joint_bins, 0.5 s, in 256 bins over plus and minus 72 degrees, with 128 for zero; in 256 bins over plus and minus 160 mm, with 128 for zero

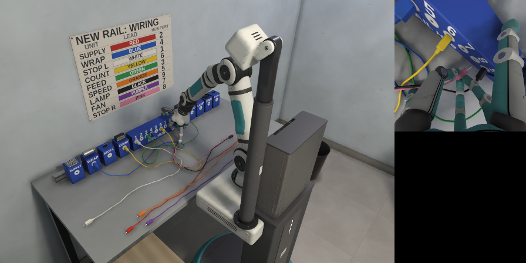R joints 11 16 119 10 19 84, 610 -91 53, 44 -3 -90, -21 -97 -7, 10, tips 0 -14 148, 105 -35 136, 6 11 147, -8 10 147, -104 -34 136. Torso joints 543. Base. Camera -408 812 969, 57 -60 -57, -72 -69 1

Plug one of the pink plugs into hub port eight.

128 130 124 128 131 124 0 128 128 128 128 128 128 128 128 128 128 128 128 128 128 128 128 128 128 128
